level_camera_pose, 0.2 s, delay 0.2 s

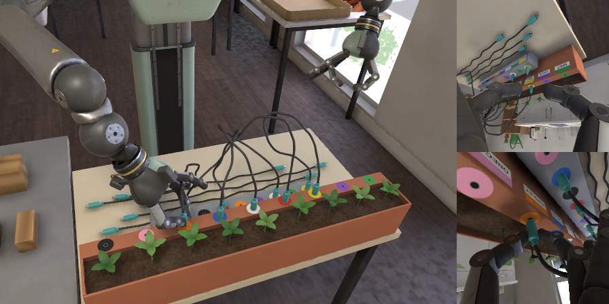R -55 568 472, 54 84 -1, 22 -13 97, 6, tips 0 -12 143, 23 87 141, 0 11 146, -23 78 145. L 347 467 843, -20 87 -45, 92 0 -40, 24, tips 0 22 129, 23 -101 131, 0 -20 131, -23 -102 129. Base. Camera 711, 4 64 77, 100 -7 0
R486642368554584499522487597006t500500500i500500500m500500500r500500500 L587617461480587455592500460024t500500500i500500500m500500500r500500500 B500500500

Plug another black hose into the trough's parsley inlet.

R486644368553585499522487597000t500527484m500459471 Li500498498m500499499
